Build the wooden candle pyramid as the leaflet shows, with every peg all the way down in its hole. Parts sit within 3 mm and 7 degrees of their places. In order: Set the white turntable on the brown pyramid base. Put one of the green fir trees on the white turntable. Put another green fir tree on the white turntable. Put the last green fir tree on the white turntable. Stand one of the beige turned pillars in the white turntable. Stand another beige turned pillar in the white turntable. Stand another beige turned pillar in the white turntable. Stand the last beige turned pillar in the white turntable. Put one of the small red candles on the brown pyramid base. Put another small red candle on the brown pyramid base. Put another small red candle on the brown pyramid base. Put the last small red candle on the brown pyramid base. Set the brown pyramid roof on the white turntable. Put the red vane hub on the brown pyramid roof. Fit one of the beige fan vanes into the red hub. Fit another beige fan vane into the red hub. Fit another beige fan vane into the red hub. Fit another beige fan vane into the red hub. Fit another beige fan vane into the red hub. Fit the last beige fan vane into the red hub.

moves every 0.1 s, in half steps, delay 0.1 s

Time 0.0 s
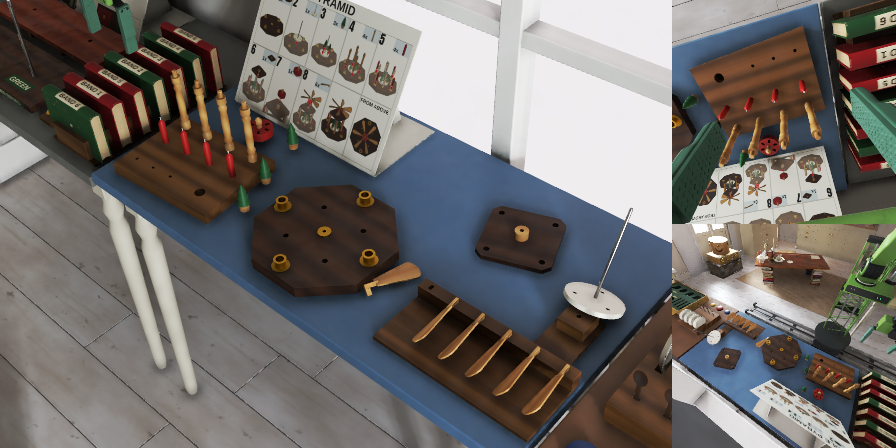C543 R391711617500600500428500570104e346563554

hold
B500498500
B500494502
B500488503
B500481505
B500474506
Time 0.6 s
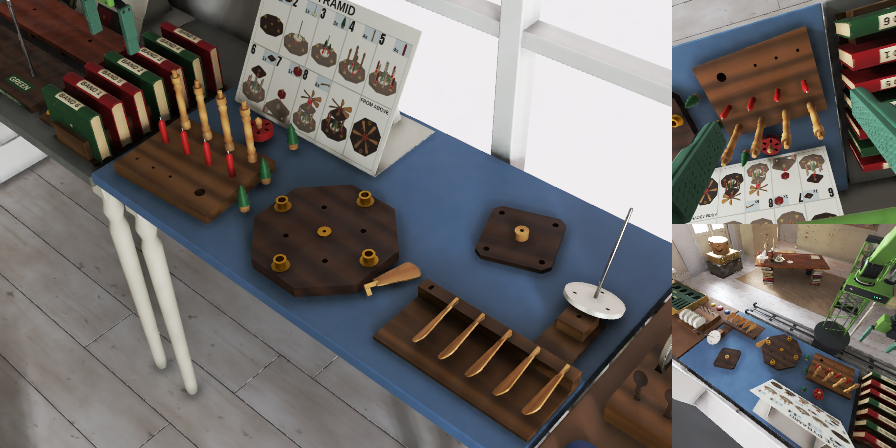C543 R393711616500600500428500569104e347563552

B500468508
B500462509
B499457511
B499453512
B499448513
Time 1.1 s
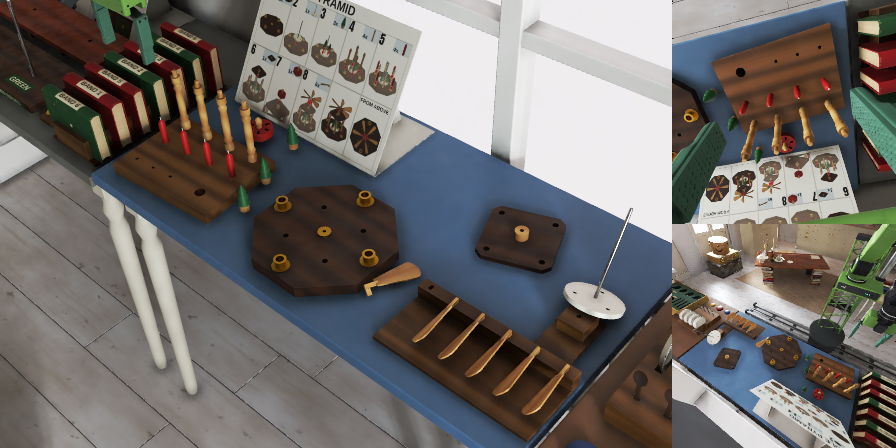C543 R401711606500600500425500567104e357563542

B497444514
B497440515
B497437516
B495434516
B494432517
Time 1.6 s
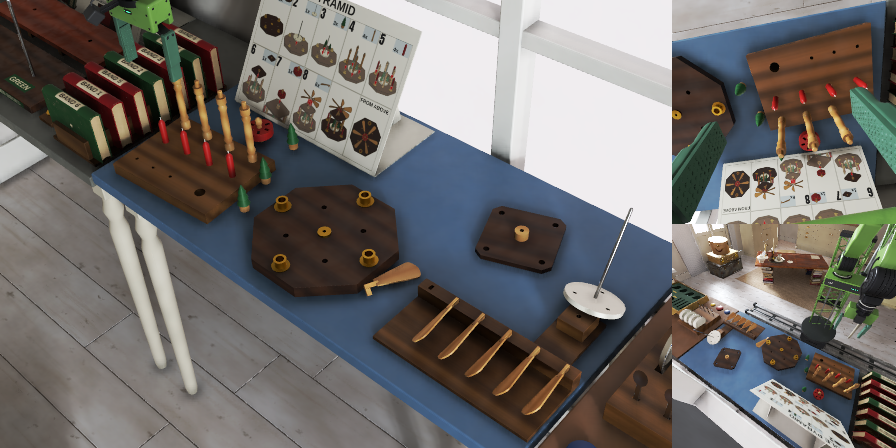C543 R415712590500600500422500562104e373563525

B493431517
B492430517
B492430517
B491431518
B489432518
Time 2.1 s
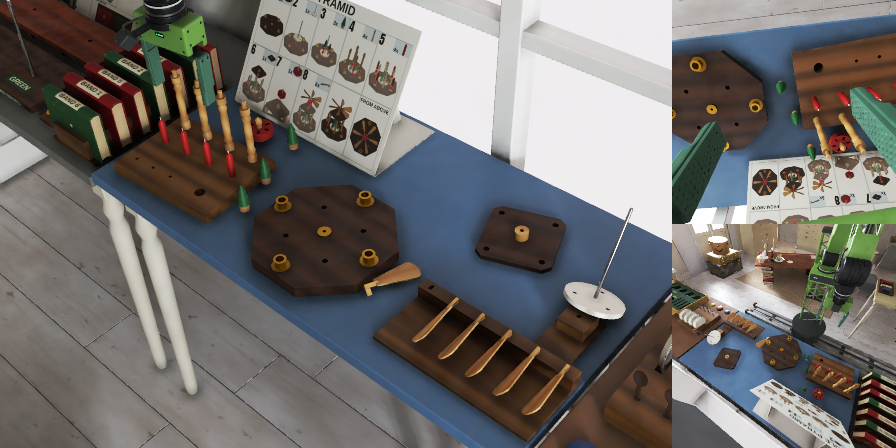C543 R431711570500600500418500557104e394563502

B489434517
B489436516
B488439515
B488442515
B489446514
